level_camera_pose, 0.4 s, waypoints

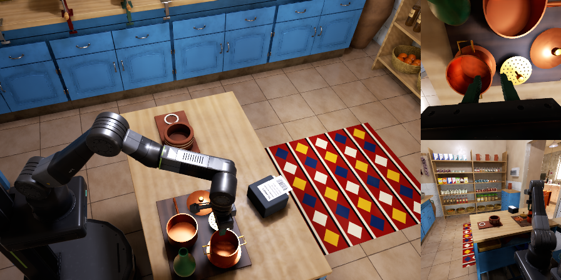R 54 1084 559, 0 100 0, -26 0 96, 36. Base. Camera 1212, 1 75 66, 100 -2 0
R513771390500600500474500596036 B500500500

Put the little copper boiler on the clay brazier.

R514783390
